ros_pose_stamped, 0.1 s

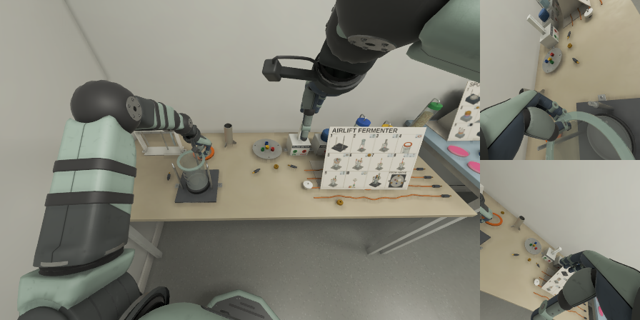R 457 -22 512, 0 0 -100, 100 0 0, 81, tips 13 -10 103, 18 89 104, 3 90 105, -11 90 102. L 586 321 183, -17 20 -97, -85 46 24, 0, tips 11 -33 104, 20 -40 105, 5 -43 104, -8 -36 47. Base. Camera 132 24 717, 65 19 -73, 28 -96 0
right_pose: {position: {x: 0.4573, y: -0.0222, z: 0.5121}, orientation: {x: -0.707, y: -0.707, z: 0.002, w: 0.000}}
right_gripper: {position: 0.0806}
right_thumb: {thumb_x: 0.0125, thumb_y: -0.0103, thumb_z: 0.1033}
right_index: {index_x: 0.0178, index_y: 0.0890, index_z: 0.1043}
right_middle: {middle_x: 0.0033, middle_y: 0.0896, middle_z: 0.1053}
right_ring: {ring_x: -0.0106, ring_y: 0.0899, ring_z: 0.1022}
left_pose: {position: {x: 0.5860, y: 0.3215, z: 0.1831}, orientation: {x: 0.502, y: -0.855, z: -0.128, w: 0.024}}
left_gripper: {position: 0.0000}
left_thumb: {thumb_x: 0.0114, thumb_y: -0.0329, thumb_z: 0.1037}
left_index: {index_x: 0.0199, index_y: -0.0403, index_z: 0.1048}
left_middle: {middle_x: 0.0050, middle_y: -0.0432, middle_z: 0.1037}
left_ring: {ring_x: -0.0084, ring_y: -0.0356, ring_z: 0.0473}
base: {forward: 0.0000, left: 0.0000, turn_left: 0.000}

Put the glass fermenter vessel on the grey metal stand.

right_pose: {position: {x: 0.4569, y: -0.0225, z: 0.5123}, orientation: {x: -0.707, y: -0.707, z: 0.001, w: 0.000}}
left_pose: {position: {x: 0.5863, y: 0.3220, z: 0.1804}, orientation: {x: 0.501, y: -0.855, z: -0.132, w: 0.030}}
left_thumb: {thumb_x: 0.0258, thumb_y: -0.0779, thumb_z: 0.0656}
left_index: {index_x: 0.0108, index_y: -0.0152, index_z: 0.0878}
left_middle: {middle_x: 0.0031, middle_y: -0.0216, middle_z: 0.0870}
left_ring: {ring_x: -0.0084, ring_y: -0.0357, ring_z: 0.0473}
